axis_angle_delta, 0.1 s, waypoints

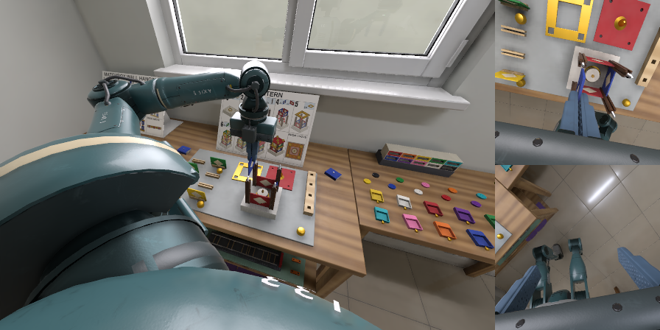R 361 -208 382, 0 0 -100, 0 -100 0, 110. L 359 350 207, 0 0 -100, 50 -86 0, 2. Base. Head 48 42. Camera 85 63 530, 49 56 -67, 75 -66 0

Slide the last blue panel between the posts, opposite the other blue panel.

right position: 0.0 0.0 -0.1
left position: -0.1 0.0 -0.7; gripper: 0.0
base: 0.0 0.0 0.0
head: -0.4 0.0
